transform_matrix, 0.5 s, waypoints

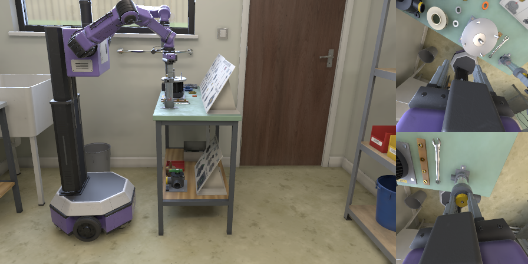R 498 -48 977, 0 0 -100, 30 -95 0, 28. L 469 299 1118, 0 0 -100, 31 -95 0, 60. Base. Camera 511 -1913 1248, 8 95 -32, 100 -8 2
right matrix: 0.954 0.301 -0.001 0.498 0.301 -0.954 0.000 -0.048 -0.001 0.000 -1.000 0.977; gripper: 0.028
left matrix: 0.951 0.310 -0.002 0.469 0.310 -0.951 0.002 0.299 -0.001 -0.002 -1.000 1.118; gripper: 0.060
base: 0.000 0.000 0.000

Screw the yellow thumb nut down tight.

right matrix: 0.644 -0.765 0.006 0.499 -0.765 -0.644 0.000 -0.048 0.004 -0.004 -1.000 0.978; gripper: 0.000
left matrix: 0.951 0.310 -0.002 0.470 0.310 -0.951 0.001 0.300 -0.002 -0.002 -1.000 1.117
